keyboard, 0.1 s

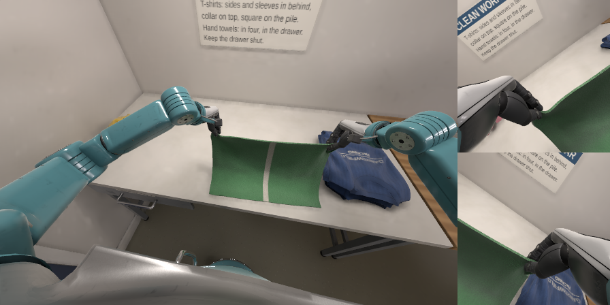R 345 382 351, -15 98 13, 19 -11 98, 0, tips 16 38 124, 22 50 125, 4 49 126. L -44 383 422, 19 98 6, -18 9 -98, 0, tips 13 -40 124, 22 -49 125, 5 -49 125. Base. Head 10 50. Camera 1416, 0 77 64, 100 0 0

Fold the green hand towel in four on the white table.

L> f1 w1
